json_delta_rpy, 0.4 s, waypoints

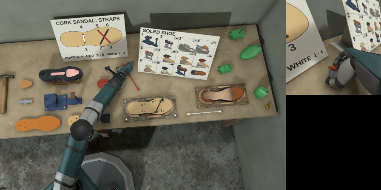R 428 -675 -2, 61 -15 -78, -24 -97 0, 12, tips 17 28 106, 17 67 108, 6 43 74. Base. Camera -115 -347 1482, 21 -19 -96, -67 -75 0

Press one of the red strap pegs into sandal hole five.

{"arm": {"position": {"x": -0.3, "y": -0.2, "z": -4.4}, "rotation": {"roll": 0.0, "pitch": 0.7, "yaw": 0.5}, "grip": 0.04, "thumb": {"thumb_x": 0.0, "thumb_y": 5.0, "thumb_z": 1.0}, "index": {"index_x": 1.1, "index_y": -8.3, "index_z": 0.0}, "middle": {"middle_x": -0.1, "middle_y": 0.6, "middle_z": -0.1}}}
